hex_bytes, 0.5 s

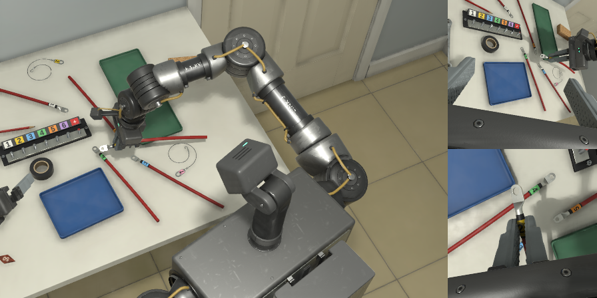R -186 1541 1033, -29 96 4, -31 -13 94, 9. L -399 1357 784, 18 54 82, 90 -43 9, 110. Base. Camera 2458, 5 83 55, 100 -6 0

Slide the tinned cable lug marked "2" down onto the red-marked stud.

8DE8CB85E8DB7DCAC3FFF800800800800800800000800800800
